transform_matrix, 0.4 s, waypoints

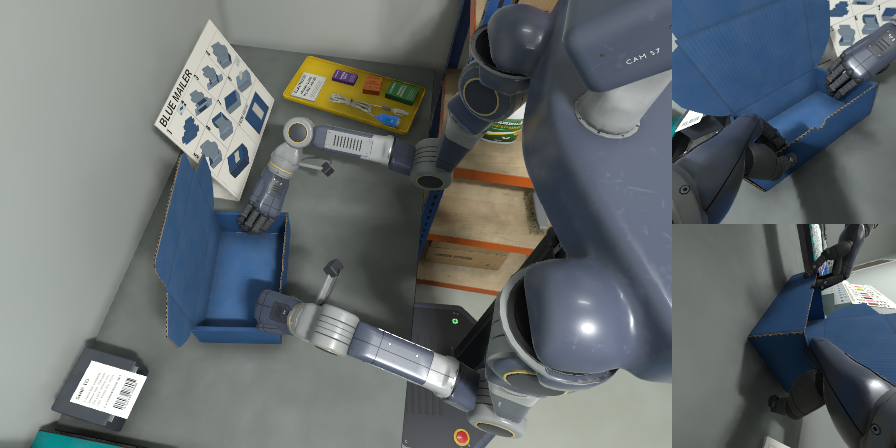R 530 -180 829, 57 4 -82, -4 100 2, 46, tips 15 17 124, 21 77 126, 4 77 125, -13 78 121, -27 80 109. L 435 44 860, 5 -35 -94, -98 16 -11, 0, tips 23 -42 123, 20 -56 126, 4 -53 125, -12 -48 121, -24 -51 109. Base. Camera 302 390 1760, 3 -52 -85, -100 -8 1
right matrix: -0.819 -0.036 0.573 0.530 -0.016 0.999 0.040 -0.180 -0.574 0.024 -0.819 0.829; gripper: 0.046; thumb: 0.015 0.017 0.124; index: 0.021 0.077 0.126; middle: 0.004 0.077 0.125; ring: -0.013 0.078 0.121; little: -0.027 0.080 0.109
left matrix: -0.189 -0.981 0.047 0.435 -0.924 0.161 -0.346 0.044 0.332 -0.109 -0.937 0.860; gripper: 0.000; thumb: 0.023 -0.042 0.123; index: 0.020 -0.056 0.126; middle: 0.004 -0.053 0.125; ring: -0.012 -0.048 0.121; little: -0.024 -0.051 0.109
base: 0.000 0.000 0.000

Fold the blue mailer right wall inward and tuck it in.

right matrix: -0.820 -0.036 0.572 0.530 -0.018 0.999 0.037 -0.180 -0.573 0.020 -0.820 0.821; gripper: 0.044; thumb: 0.015 0.016 0.124; index: 0.021 0.076 0.126; middle: 0.004 0.074 0.125; ring: -0.013 0.075 0.121
left matrix: -0.173 -0.984 0.036 0.435 -0.925 0.149 -0.350 0.044 0.339 -0.094 -0.936 0.900; gripper: 0.017; thumb: 0.019 -0.031 0.124; index: 0.020 -0.065 0.125; middle: 0.004 -0.064 0.125; ring: -0.012 -0.062 0.121; little: -0.026 -0.066 0.109
